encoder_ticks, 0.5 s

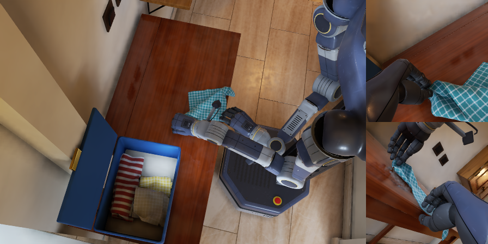R joints 45 -26 -96 64 72 86 -80, 323 21 3, 56 -41 -72, 71 -20 67, 13, tips 16 34 125, 21 64 126, 3 60 126, -12 61 121, -28 63 109. L joints 29 2 -40 98 10 -51 6, 494 84 29, 14 -26 -96, -98 10 -17, 0, tips 13 -42 125, 21 -50 126, 4 -49 126, -12 -47 122, -28 -49 109. Torso joints 619. Base. Camera 401 558 1233, 7 -37 -93, -97 -23 2
2563,1757,953,2776,2862,3025,1135,13,16,34,125,21,64,126,3,60,126,-12,61,121,-28,63,109,2377,2065,1598,3160,2167,1465,2117,0,13,-42,125,21,-50,126,4,-49,126,-12,-47,122,-28,-49,109,619,0,0,2048

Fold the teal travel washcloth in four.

2550,1753,956,2785,2862,3033,1127,0,15,44,125,21,62,126,4,48,126,-12,51,122,-28,53,109,2377,2065,1597,3161,2167,1465,2118,0,19,-75,108,19,-32,117,5,-38,121,-12,-48,122,-28,-50,109,619,0,0,2048
